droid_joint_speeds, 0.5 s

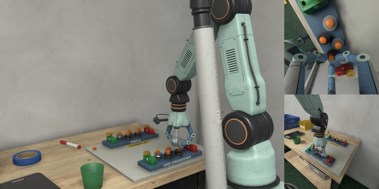R joints -2 -2 139 0 34 55, 279 11 68, 0 0 -100, 60 -80 0, 22, tips 0 -19 133, 16 9 133, -16 10 132. Torso joints 271. Base. Camera -599 803 509, 80 -57 -19, -58 -81 -2

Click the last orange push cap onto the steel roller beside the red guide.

[-0.27, 0.30, -0.54, -0.07, 0.26, -0.15, 0.83, 0.000, -0.002, 0.000, 0.002, 0.002, 0.000, -0.002, 0.002, 0.000, 0.000, 0.000, 0.000, 0.000]
